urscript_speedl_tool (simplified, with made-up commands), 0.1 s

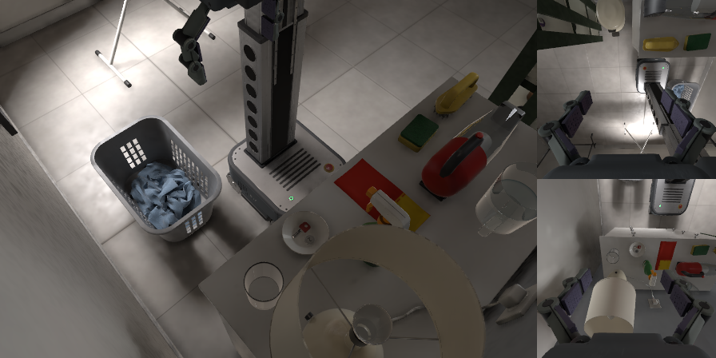R -40 359 396, 0 100 0, 74 0 67, 106. L 614 489 911, 0 100 0, -74 0 -67, 106. Camera 869, 1 86 51, 100 -1 0

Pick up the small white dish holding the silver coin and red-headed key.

right: speedl(in_tool([-0.083, -0.019, 0.141, 0.10, -0.03, -0.22]), a=5)
right: rq_move(0)
left: speedl(in_tool([0.000, 0.000, 0.000, 0.00, 0.00, 0.00]), a=5)
left: rq_move(0)
